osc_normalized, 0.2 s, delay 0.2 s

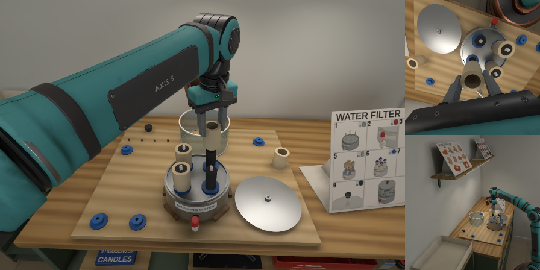R 503 -457 245, 0 0 -100, -26 97 0, 47. Camera 65 -326 573, 77 -19 -61, -23 -97 1

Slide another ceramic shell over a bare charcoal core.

[0.000, -0.004, -0.048, 0.000, 0.000, 0.000, 0.33]
